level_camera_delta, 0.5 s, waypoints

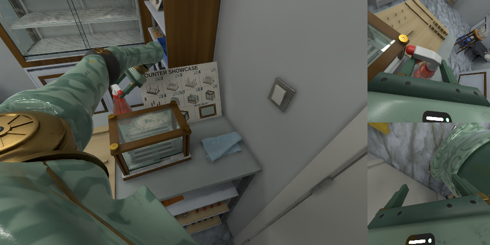R 158 877 -283, 1 100 1, -91 1 42, 110. L -276 397 593, -73 59 -35, -59 -28 75, 58. Base. Camera 1518, 0 71 71, 100 0 0

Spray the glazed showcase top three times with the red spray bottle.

R500500500 L498501505519493518498 B500500500
